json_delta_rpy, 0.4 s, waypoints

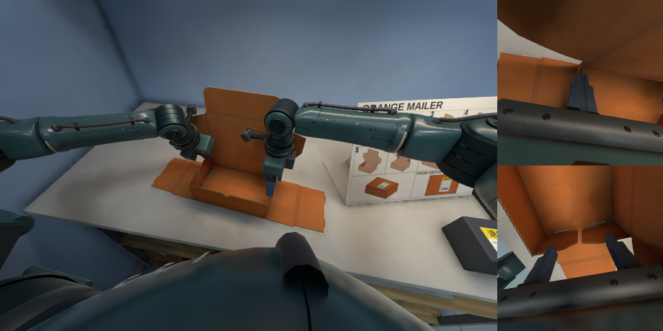R 438 16 87, 0 -1 -100, 100 -7 0, 76. L 495 243 90, 45 -5 -89, -10 -100 0, 0. Base. Camera 103 16 508, 66 14 -74, 21 -98 0

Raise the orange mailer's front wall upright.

{"right": {"position": {"x": 1.7, "y": -0.5, "z": -15.7}, "rotation": {"roll": 0.1, "pitch": 0.1, "yaw": -0.2}, "grip": 0.72}, "left": {"position": {"x": -8.0, "y": 28.6, "z": 10.5}, "rotation": {"roll": 0.5, "pitch": 6.6, "yaw": 0.3}}, "base": {"forward": 0.1, "left": -0.1, "turn_left": 0.0}}
